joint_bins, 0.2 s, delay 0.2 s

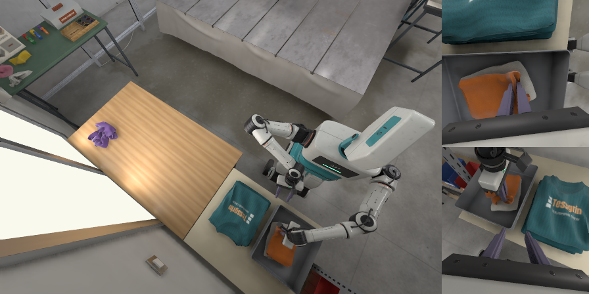R joints 136 51 -119 137 -87 62 75, 396 -141 196, 40 18 -90, 18 -98 -12, 52. L joints 96 -8 -106 45 -76 85 -38, 557 -27 79, 0 4 -100, -100 -1 0, 9. Torso joints 318. Base. Camera 622 -399 1241, -29 -20 -94, -50 86 -3

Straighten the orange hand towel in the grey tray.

128 128 128 128 128 128 128 104 125 130 128 133 128 123 134 10 128 128 128 128
